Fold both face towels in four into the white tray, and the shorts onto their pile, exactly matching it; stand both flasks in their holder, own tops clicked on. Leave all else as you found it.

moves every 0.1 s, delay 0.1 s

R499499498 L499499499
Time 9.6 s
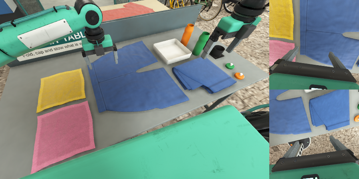C555 R579566340500600501595500531110e646511274 L463590350500600501595500532110e386546299

B500505500
R500499499 B500516500
B500531500
B500545500
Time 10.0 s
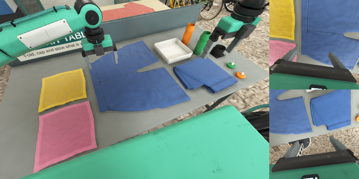C555 R579566340499600500595501531110e644511274 L462590350499600500595501532110e383546298

B500555500
B500558500
B500557500
B500550500
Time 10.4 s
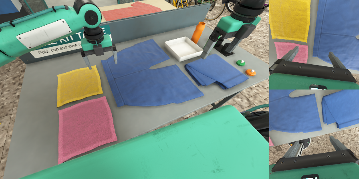C554 R580566340500600501595500532110e647511274 L463590350500600501595500532110e386546299

B500540500
B500525500
R502500499 L502499499
hold
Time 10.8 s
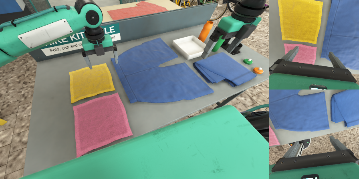C554 R580565340500600501595500531110e648511274 L464590350500600501595499532110e387546300

hold
hold
hold
hold
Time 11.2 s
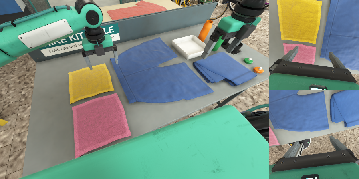C555 R579566340499600500595500531110e646511274 L463590350500600500595500532110e385546299

hold
hold
hold
hold
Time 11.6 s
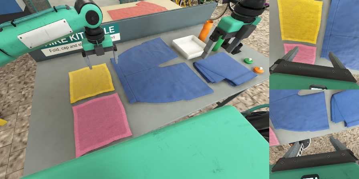C555 R580566340499600500595500531110e646511274 L463590350500600500595500532110e386546299

L498499499500501500497
L492500501500503500500
L486501503500507500494
L478503505500511500500
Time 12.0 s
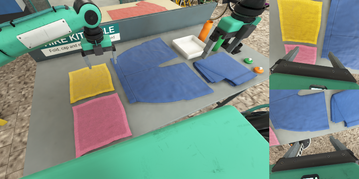C555 R579566340500600500595500531110e646511274 L460590351500600500596500527101e384546298

L473504507500514500494
L471505508500515499500
L472505508500515499493
L473506508501515500500
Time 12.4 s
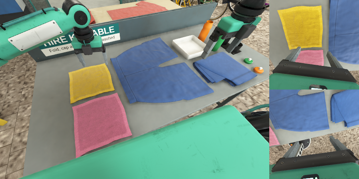C555 R580566340500600500595500531110e646511274 L449592355500600500600500506088e378549294

L473506508501515500494
L474507507500515500500
L474507508500515500494e492502494
L475508508500515500500e493502495
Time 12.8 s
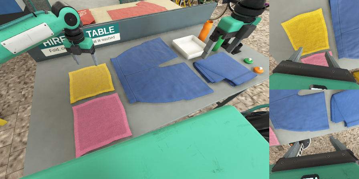C555 R580567340500600500595500531110e646512274 L438596359500600500599500483076e374551291

L475509508500515500494e493504495
L476510507500515500500e494506496
L477508508501515500494e495503496
L477508507501515500500
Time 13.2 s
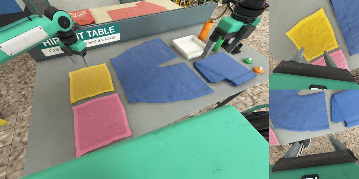C555 R580566340499600500595500532110e646511274 L428600362500600500592500462064e371552288

L477509507500515500494
L478510508500515500500
L478511508501515500496
L479511507501515500500
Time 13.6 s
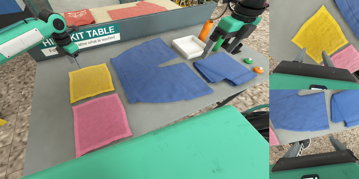C555 R580566340500600500595500531110e646511274 L418604366500600500582500442054e369554286

L479512507500515500496
L481513508500515500500
L481514508501515500495
L481515507501515500500
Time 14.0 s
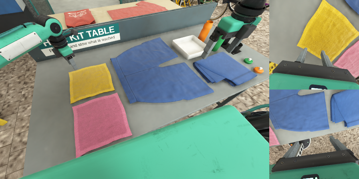C555 R580566340500600500595500531110e646511274 L410610370500600500566500425045e369557286

L481515507501515500496
L483516507500515500500
L484516507500514500497e503503502
L485515506501513500500
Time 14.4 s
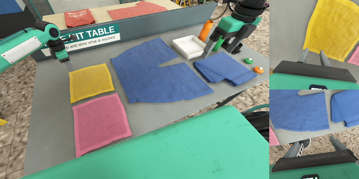C555 R580566340500600500595500531110e646511274 L403618373500600500548499413038e369559286

L487512505501511500500
L491510503500508500500
L494507502500506500500
L496503501
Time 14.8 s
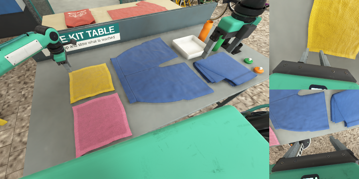C555 R580566340500600500595500531110e646511274 L398622375500600500536500407038e370561286

hold
hold
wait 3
L499498498
hold
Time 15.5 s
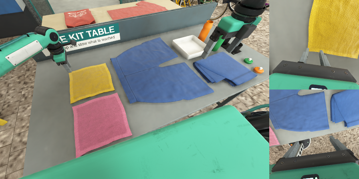C555 R580566340500600500595500531110e646511274 L398622375500600500536500407038e370561286

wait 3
R500500500
R501500502500500501500
R502501505500500503500
R503503507501499504500e505515505
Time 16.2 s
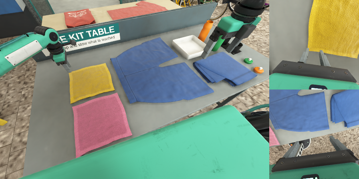C555 R580566341498600500595501531110e647513274 L398622375500600500536500407038e370561286

R504505510501499505500e507520506
R505506512501499506500e507523507
R505508515501498506500e506525510
R504510517501498507500e506529511
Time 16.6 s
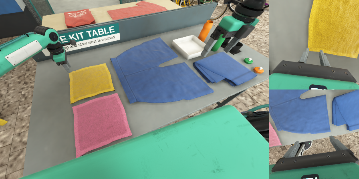C555 R582569346490600501594509533110e650523277 L398622375500600500536500407038e370561286

R504513518501498508500e505532512
R503516521501497508500e504536515
R501519523501496509500e502539518
R499523524500496509500e500544521
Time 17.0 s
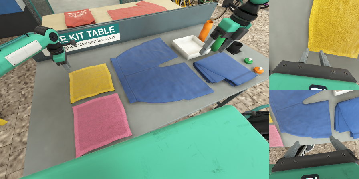C555 R584575355478598502591519537110e652536282 L398622375500600500536500407038e370561286

R496525526501495509500e498546523
R491528527501494509500e493549526
R486531528501493508500e489551529
R481533528500492508500e483549533
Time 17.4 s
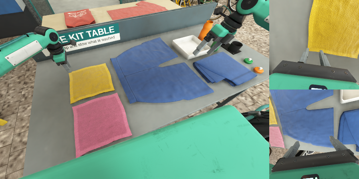C555 R582587367465594500584532544110e649555291 L398622375500600500536500407038e369561286

R474534528500491508500e479545534
R468535528501490507500e474544535
R461535527501489506500e468541538
R455535526501487505500e463538539
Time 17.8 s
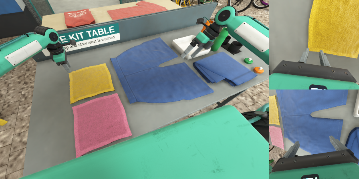C555 R570602380455589494573541555110e639574306 L398622375500600500536500407038e369561286

R448533524502486504500e458534540
R442531522503485503500e454528540
R438527519503484502500e450523539
R434524517503483501500e446517539
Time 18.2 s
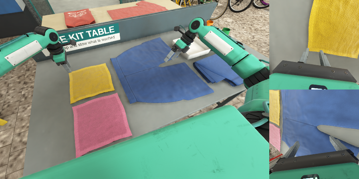C555 R548617390452587485557543570110e620586323 L398622375500600500536500407038e369561286

R432521513504483500500e444511537
R431516510505482499500e442506534
R432512507506482498500e440502531
R431509505507481497500e438498528
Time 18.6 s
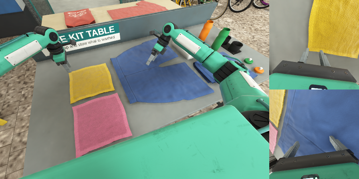C555 R519625396457588478536539585110e597588337 L398622375500600500536500407038e370561286

R433507502507481496500e438494524
R435506499507482496500e438491521
R439503498507482495500e440489516
R443500496507482495500e441486513
